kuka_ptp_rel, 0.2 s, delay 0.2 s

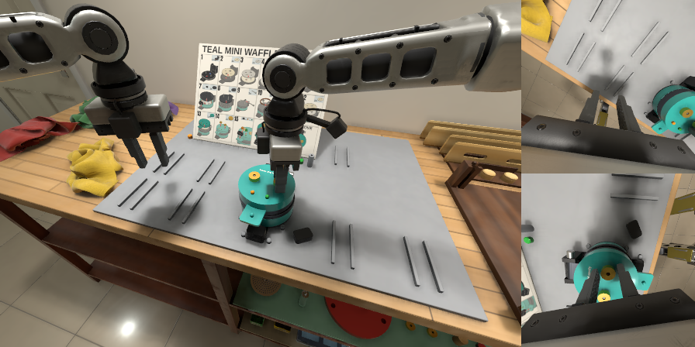R joints 110 18 -107 94 108 -78 -20, 432 -32 109, 0 0 -100, -100 -2 0, 32. L joints 109 49 -99 102 103 -93 -120, 441 221 151, 0 0 -100, 14 -99 0, 32. Torso joints 395. Base. Head 1 42. Camera 124 2 404, 74 1 -67, 2 -100 0

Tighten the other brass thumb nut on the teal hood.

R: PTP_REL {A1 -1.45, A2 0.29, A3 1.59, A4 0.00, A5 -1.32, A6 -1.14, A7 -23.95}
L: PTP_REL {A1 -0.07, A2 0.01, A3 -0.04, A4 0.06, A5 -0.07, A6 0.09, A7 0.04}
SET_torso({t1 0.8})
